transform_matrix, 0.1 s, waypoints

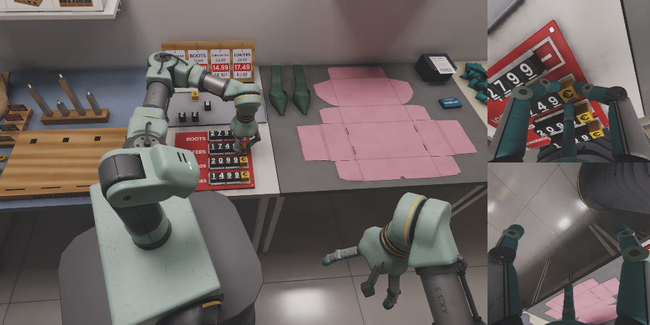R 412 -185 255, 0 0 -100, 0 100 0, 142, tips 0 -82 147, 71 41 147, -71 41 147. L 366 363 40, -3 0 -100, 95 -32 -3, 29, tips 0 20 144, 21 -11 145, -21 -12 146. Base. Camera 76 -242 915, 25 50 -83, 92 -39 4
right matrix: -1.000 0.000 -0.002 0.412 0.000 1.000 0.000 -0.185 0.002 0.000 -1.000 0.255; gripper: 0.142; thumb: 0.000 -0.082 0.147; index: 0.071 0.041 0.147; middle: -0.071 0.041 0.147
left matrix: 0.317 0.948 -0.029 0.366 0.948 -0.317 0.005 0.363 -0.004 -0.029 -1.000 0.040; gripper: 0.029; thumb: 0.000 0.020 0.144; index: 0.021 -0.011 0.145; middle: -0.021 -0.012 0.146
base: 0.000 0.000 0.000

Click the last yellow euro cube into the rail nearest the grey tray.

right matrix: -1.000 0.000 -0.001 0.412 0.000 1.000 0.001 -0.185 0.001 0.001 -1.000 0.255
left matrix: 0.318 0.948 -0.028 0.362 0.948 -0.318 0.005 0.382 -0.004 -0.028 -1.000 0.064; thumb: 0.000 0.019 0.144; middle: -0.020 -0.011 0.145
base: 0.000 0.000 -0.001
